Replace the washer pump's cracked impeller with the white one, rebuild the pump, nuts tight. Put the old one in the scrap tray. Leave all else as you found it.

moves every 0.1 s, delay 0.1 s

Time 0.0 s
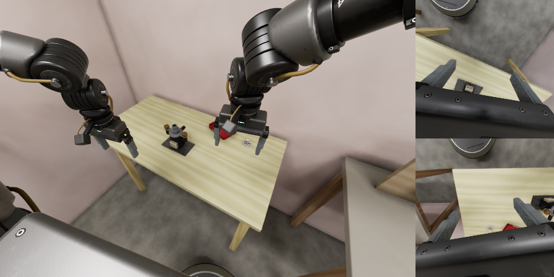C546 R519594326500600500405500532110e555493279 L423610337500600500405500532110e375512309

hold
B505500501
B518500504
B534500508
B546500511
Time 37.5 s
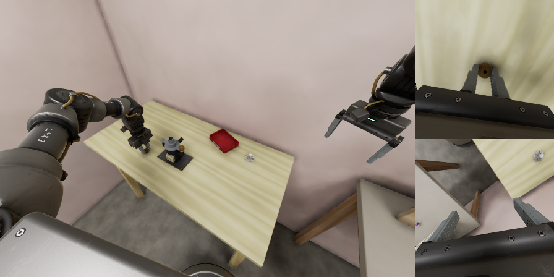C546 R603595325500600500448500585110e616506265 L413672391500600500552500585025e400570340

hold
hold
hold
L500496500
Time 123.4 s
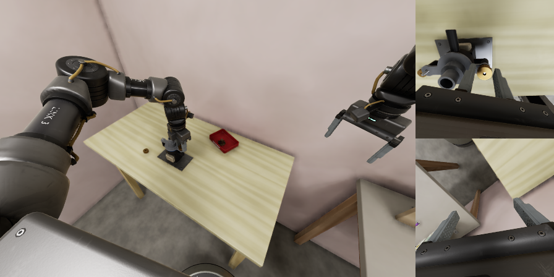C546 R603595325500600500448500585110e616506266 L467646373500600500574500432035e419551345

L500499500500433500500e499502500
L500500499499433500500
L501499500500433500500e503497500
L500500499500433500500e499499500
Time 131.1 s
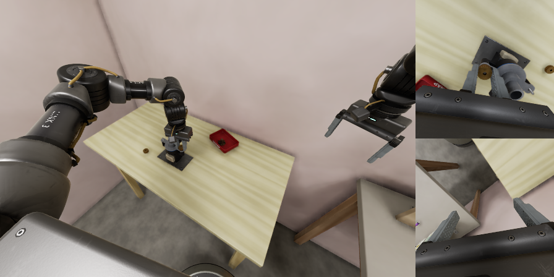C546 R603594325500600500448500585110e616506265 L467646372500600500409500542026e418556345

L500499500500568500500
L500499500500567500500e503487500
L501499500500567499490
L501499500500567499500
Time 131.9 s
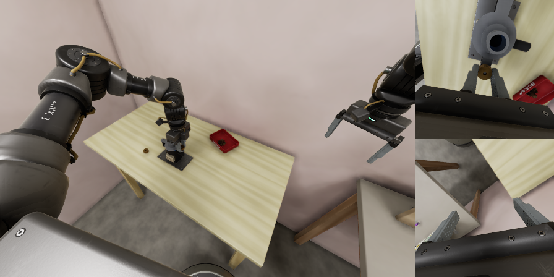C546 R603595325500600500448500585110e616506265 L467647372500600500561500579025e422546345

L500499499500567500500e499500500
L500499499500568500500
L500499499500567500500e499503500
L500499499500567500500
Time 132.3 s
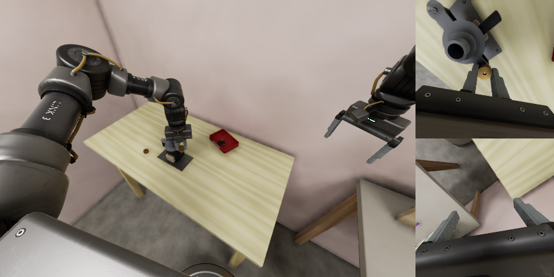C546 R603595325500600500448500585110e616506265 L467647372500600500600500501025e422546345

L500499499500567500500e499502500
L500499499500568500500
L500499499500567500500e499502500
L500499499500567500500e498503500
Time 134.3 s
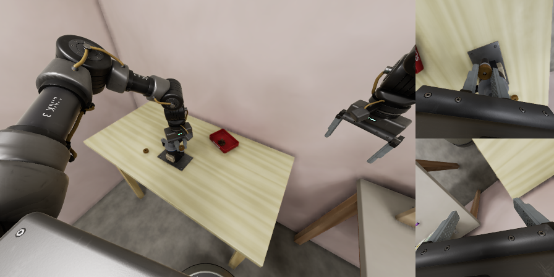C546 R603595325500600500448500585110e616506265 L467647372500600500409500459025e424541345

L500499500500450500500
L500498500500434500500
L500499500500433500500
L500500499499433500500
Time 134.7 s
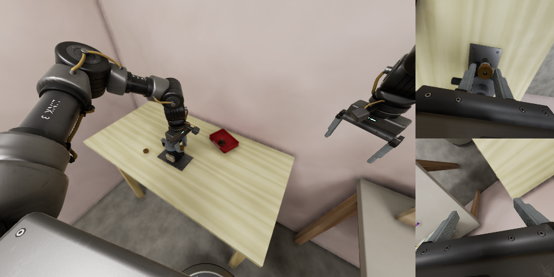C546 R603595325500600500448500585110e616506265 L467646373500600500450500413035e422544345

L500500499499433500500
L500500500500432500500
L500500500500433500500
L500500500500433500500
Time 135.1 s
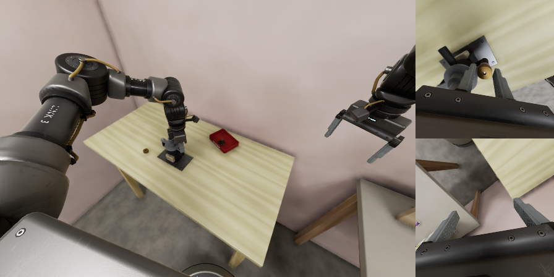C546 R603595325500600500448500585110e616506265 L467646372500600500538500407035e419550345

L500500500500433500500e497509500
L500500500500433501500e498504501
L500500500500434501500e500500501
L500500500500434500500e500498500
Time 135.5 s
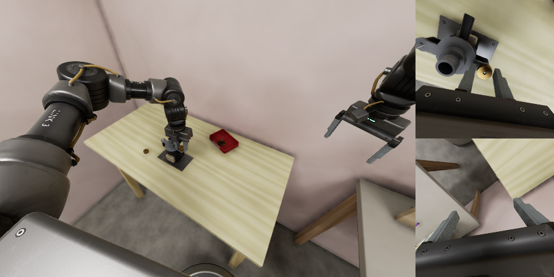C546 R603595325500600500448500585110e616507266 L467647373500600500596500471035e418555345

L500500500500433500500e499499500
L500499499500433500500
L500499499500433500500e499499500
L499500500500433500500
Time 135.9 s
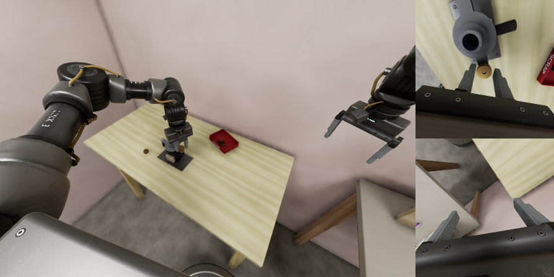C546 R603595325500600500448500585110e616507266 L467647372500600500583500556035e418555345

L500499501500432500500e502496500
L500500500499433500500
L500499500500433500500e500497500
L500500499500433500500e499499500
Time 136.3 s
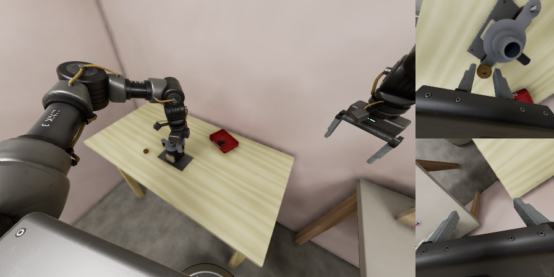C546 R603595325500600500448500585110e616506266 L467647373500600500496500600035e418555345

L500499500500433500500e501495500
L500500499499432500500e501499500
L500500500500432500500
L500500500500433500500e497506500
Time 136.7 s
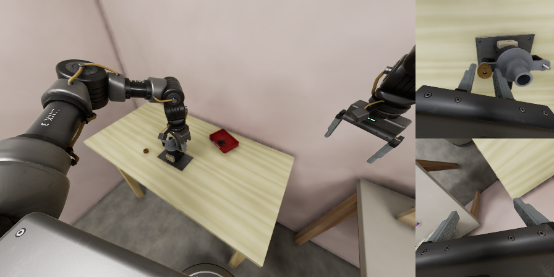C546 R603594325500600500448500585110e616506266 L467646373500600500427500568035e418553345

L500500500500441500483e501500500
L500500500500482500500
L500500500500529500500
L500499499500560500500e505489500
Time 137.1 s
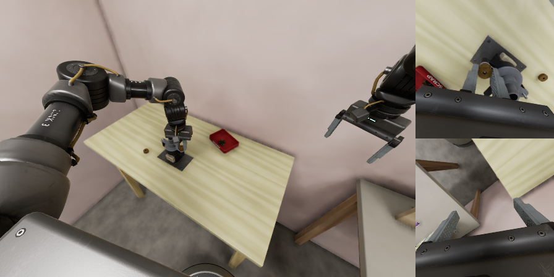C546 R603595325500600500448500585110e616506266 L467646373500600500403500523026e418554345

L500499499500567500500
L500499499500568500500
L500499499500567500490e507488500
L500500500500567500500
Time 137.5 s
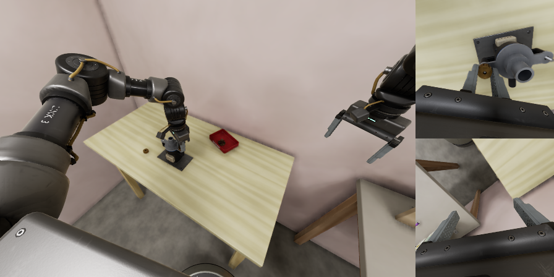C546 R603595325500600500448500585110e616506265 L467646372500600500456500590025e419550345

L500500500500567500500
L500500500500568500500
L500500500500567500500e503497500
L500500500500567500500e500500500
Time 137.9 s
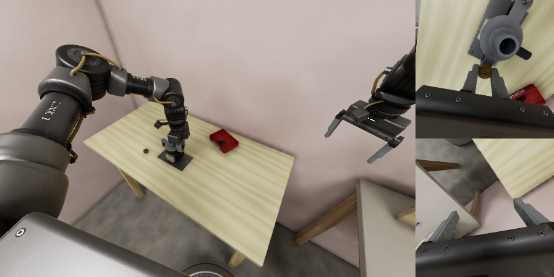C546 R603595325500600500448500585110e616506266 L467647373500600500543500590025e422546345

L500500500500567500500
L500500500500567500500e500500500
L500500500500567500500
L500500500500567500500e499502500
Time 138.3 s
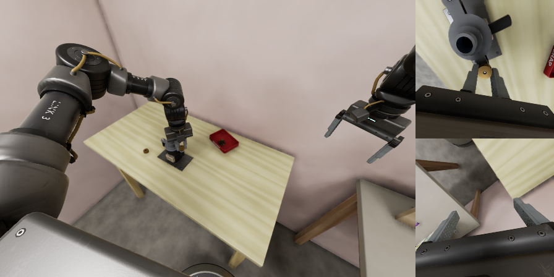C546 R603595325500600500448500585110e616506266 L467647373500600500597500523025e422545345

L500500500500567500500e498502500
L500500500500567500500
L500500500500568500500e499500500
L501500500500567500500
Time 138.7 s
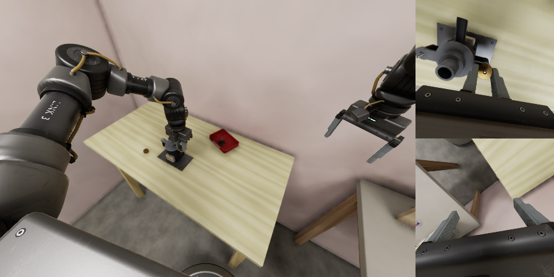C546 R603595325500600500448500585110e616506265 L467647372500600500579500438025e422545345

L501500500500567500500e499502500
L501500500500568500500
L501500500500567500500e499502500
L501500500500567500500
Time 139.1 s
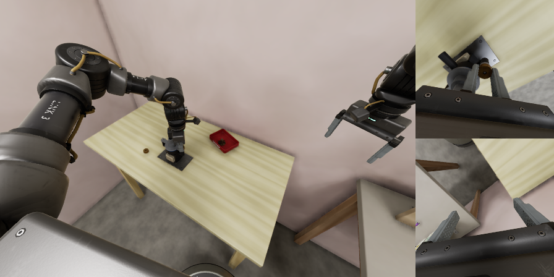C546 R603594325500600500448500585110e616506265 L467646372500600500501500400025e422545345

L501500500500567500500
L501500500500568500500
L501500500500563500500
L501500499500542500500
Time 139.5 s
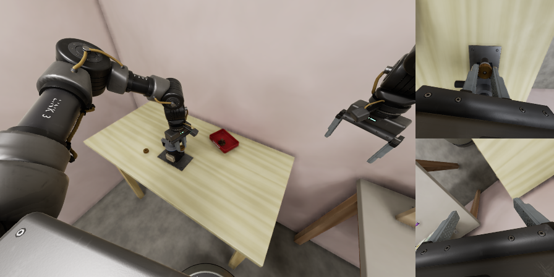C546 R603594325500600500448500585110e616506266 L467646373500600500423500436025e423543345

L501500499500519500500
hold
hold
hold
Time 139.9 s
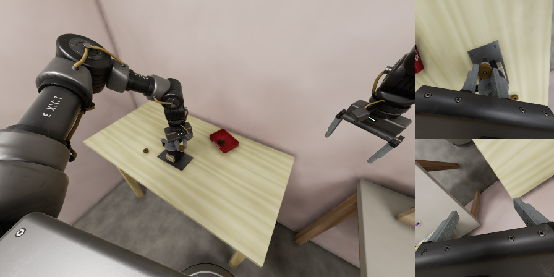C546 R603594325500600500448500585110e616506265 L467646373500600500409500459025e425541345

L501500499500500500510
hold
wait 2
L499499500500499500500
hold
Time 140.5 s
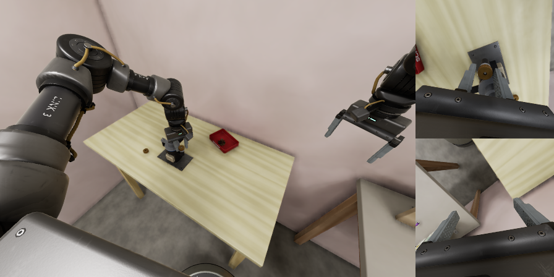C546 R603595325500600500448500585110e616506266 L467646372500600500408500460035e425541345

L499500501500486500500
L500500500500463500500
L500500500500443500500
L500500499500435500500
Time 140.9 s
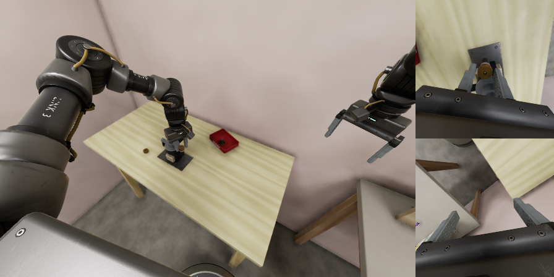C546 R603594325500600500448500585110e616506265 L467646373500600500419500442035e424542345

L500500500500434500500
L500500500500433500500
L500500500500433500500
L500500500500433500500
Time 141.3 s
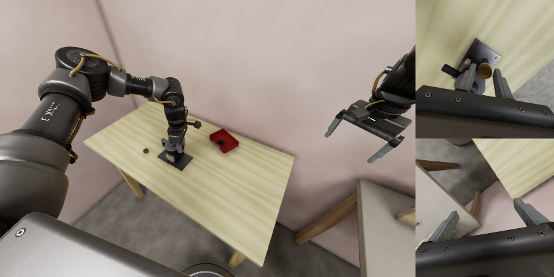C546 R603594325500600500448500585110e616506265 L467646372500600500492500400035e421547345

L500500500500433500500
L500500500500433500500
L499501499500433500500e496508500
L499500500500434500500e498501500
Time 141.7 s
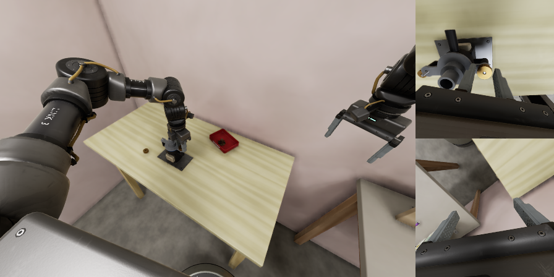C546 R603594325500600500448500585110e616506265 L467646372500600500573500432035e418553345

L500500500500434500500
L501500500500434500500e502499500
L500500500500433500500
L500499500500433500500e500497500
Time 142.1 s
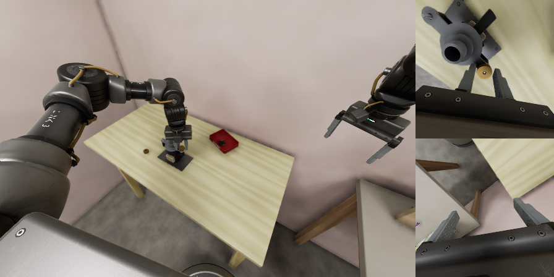C546 R603595325500600500448500585110e616506266 L467647373500600500599500513035e418555345

L500499499499433500500e501498500
L500500500499434500500
L500500499500447500479e499501500
L500500500500471500500
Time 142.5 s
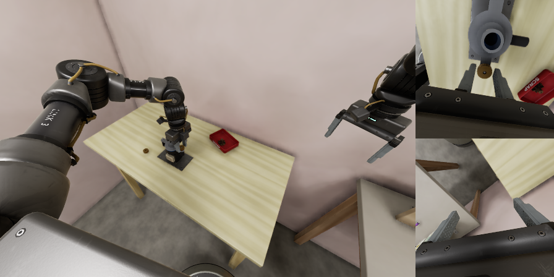C546 R603594325500600500448500585110e616506265 L467646373500600500552500586035e418554345

L500499500500490500500
hold
hold
hold
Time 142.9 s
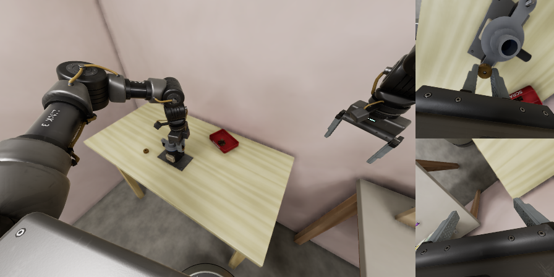C546 R603595325500600500448500585110e616506266 L467647373500600500528500596025e418554345

L500500500500514500500
L500500500500537500500
L500501500500557500500
L500501500500565500500e505487500
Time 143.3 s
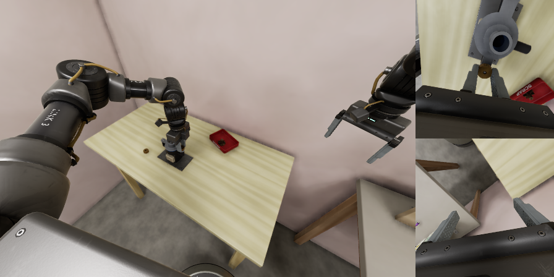C546 R603595325500600500448500585110e616506266 L467647373500600500555500584025e418553345

L500501500500566500500
L500501500500567500500
L500501500500566500500
L500501500500566500500
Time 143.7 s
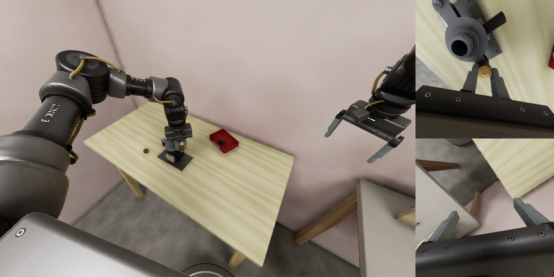C546 R603595325500600500448500585110e616506266 L467646373500600500599500511025e420549346

L500501500500566500500
L500501500500567500500e503496500
L500501500500567500500e499501500
L501501500500567499500
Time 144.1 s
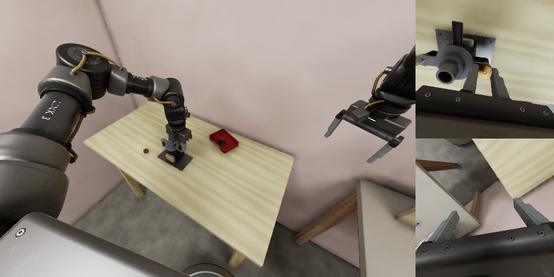C546 R603595325500600500448500585110e616506266 L467647373500600500572500430025e422545345

L501501500500567499500e499501500
L501501500500566500500e498502500
L501501500500553500500e496505500
L501501500500529500500
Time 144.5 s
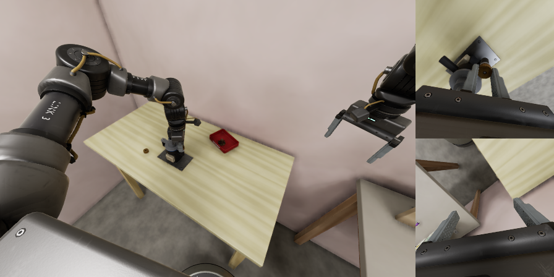C546 R603595325500600500448500585110e616506266 L467646373500600500492500400025e422546345

L501501500500510500500
hold
hold
L501501500500499500515
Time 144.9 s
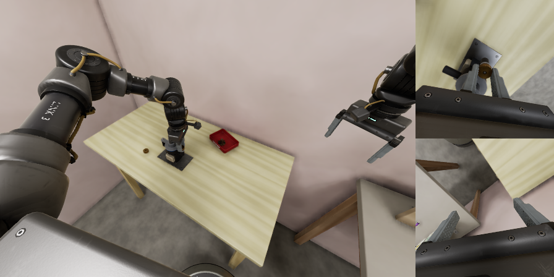C546 R603594325500600500448500585110e616506266 L467646373500600500476500403025e422546345

hold
hold
hold
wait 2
L500498500
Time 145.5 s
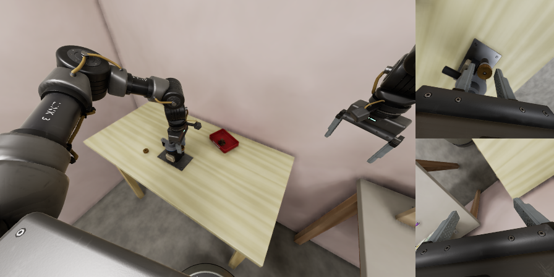C546 R603594325500600500448500585110e616506265 L467647372500600500476500403040e422546345

L500492500
L499485500500497500500
L497476501500481500500
L493470501500462500500
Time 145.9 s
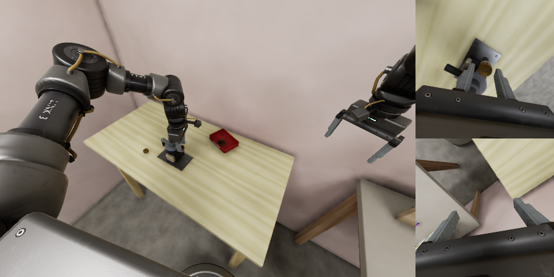C546 R603594325500600500448500585110e616506265 L467643373500600500479500402040e421545345

L487470504500447500500
L480475506500441500504
L473484509500439500500
L469492510500439500500e477501494
